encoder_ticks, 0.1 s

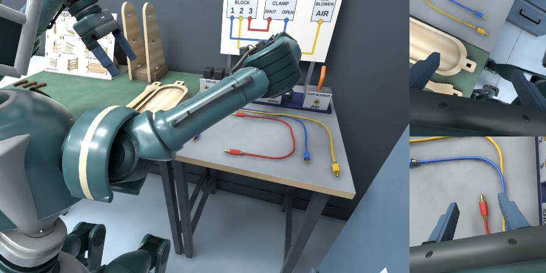R joints -44 126 27 66 -27 86 -101, 486 -409 922, -2 51 -86, 100 5 1, 60. L joints 108 4 -57 96 -74 95 -161, 306 -109 1089, 5 -44 -90, -99 -12 0, 110. Torso joints 236. Base. Camera -222 -443 1288, 78 18 -60, 21 -98 -1
1549,3484,2353,2799,1746,3028,894,60,3280,2097,1399,3145,1205,3129,212,110,236,0,0,2048

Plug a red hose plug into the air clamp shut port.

1520,3489,2359,2779,1755,3018,881,60,3280,2096,1399,3144,1206,3129,213,110,236,0,0,2048
